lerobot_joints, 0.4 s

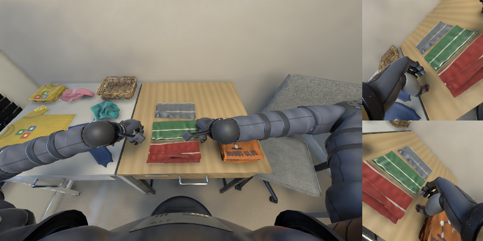R joints 80 41 -99 136 36 -83 90, 413 -86 923, 0 0 -100, 98 19 0, 29, tips 15 25 124, 21 68 125, 4 69 125, -13 69 121, -28 71 109. L joints 46 63 -63 142 34 -80 65, 404 189 922, 0 0 -100, -99 16 0, 29, tips 15 -25 124, 21 -69 125, 4 -69 126, -12 -69 122, -27 -71 109. Torso joints 702. Base. Head 0 52. Camera 125 0 1406, 61 0 -79, 0 -100 0
{"right_j1.pos": 80.1, "right_j2.pos": 41.4, "right_j3.pos": -99.4, "right_j4.pos": 135.8, "right_j5.pos": 36.3, "right_j6.pos": -82.6, "right_j7.pos": 89.6, "right_grip.pos": 30, "right_thumb_x.pos": 15.2, "right_thumb_y.pos": 24.9, "right_thumb_z.pos": 124.5, "right_index_x.pos": 20.7, "right_index_y.pos": 68.5, "right_index_z.pos": 125.2, "right_middle_x.pos": 4.2, "right_middle_y.pos": 68.7, "right_middle_z.pos": 124.9, "right_ring_x.pos": -12.7, "right_ring_y.pos": 68.5, "right_ring_z.pos": 121.4, "right_little_x.pos": -27.6, "right_little_y.pos": 71.0, "right_little_z.pos": 109.3, "left_j1.pos": 45.6, "left_j2.pos": 62.8, "left_j3.pos": -63.1, "left_j4.pos": 141.6, "left_j5.pos": 34.5, "left_j6.pos": -79.7, "left_j7.pos": 65.1, "left_grip.pos": 30, "left_thumb_x.pos": 14.9, "left_thumb_y.pos": -25.0, "left_thumb_z.pos": 124.1, "left_index_x.pos": 20.7, "left_index_y.pos": -68.6, "left_index_z.pos": 125.2, "left_middle_x.pos": 4.0, "left_middle_y.pos": -68.8, "left_middle_z.pos": 125.5, "left_ring_x.pos": -12.4, "left_ring_y.pos": -69.2, "left_ring_z.pos": 122.0, "left_little_x.pos": -27.4, "left_little_y.pos": -71.3, "left_little_z.pos": 109.0, "t1.pos": 702.1, "forward.pos": 0.0, "left.pos": 0.0, "turn_left.pos": 0.0, "pan.pos": 0.1, "tilt.pos": 52.1}

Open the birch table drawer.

{"right_j1.pos": 80.2, "right_j2.pos": 41.4, "right_j3.pos": -99.5, "right_j4.pos": 136.6, "right_j5.pos": 36.0, "right_j6.pos": -83.3, "right_j7.pos": 90.1, "right_grip.pos": 30, "right_thumb_x.pos": 15.2, "right_thumb_y.pos": 24.4, "right_thumb_z.pos": 124.5, "right_index_x.pos": 20.3, "right_index_y.pos": 68.3, "right_index_z.pos": 125.5, "right_middle_x.pos": 4.3, "right_middle_y.pos": 68.7, "right_middle_z.pos": 124.9, "right_ring_x.pos": -12.7, "right_ring_y.pos": 68.6, "right_ring_z.pos": 121.3, "right_little_x.pos": -27.6, "right_little_y.pos": 70.4, "right_little_z.pos": 109.2, "left_j1.pos": 45.4, "left_j2.pos": 63.1, "left_j3.pos": -63.1, "left_j4.pos": 142.5, "left_j5.pos": 34.2, "left_j6.pos": -80.0, "left_j7.pos": 65.6, "left_grip.pos": 30, "left_thumb_x.pos": 14.8, "left_thumb_y.pos": -25.1, "left_thumb_z.pos": 124.1, "left_index_x.pos": 20.6, "left_index_y.pos": -68.5, "left_index_z.pos": 125.2, "left_middle_x.pos": 4.0, "left_middle_y.pos": -68.7, "left_middle_z.pos": 125.6, "left_ring_x.pos": -12.4, "left_ring_y.pos": -69.3, "left_ring_z.pos": 121.9, "left_little_x.pos": -27.3, "left_little_y.pos": -71.4, "left_little_z.pos": 109.0, "t1.pos": 702.1, "forward.pos": -10.4, "left.pos": 0.0, "turn_left.pos": 0.0, "pan.pos": 0.0, "tilt.pos": 52.0}
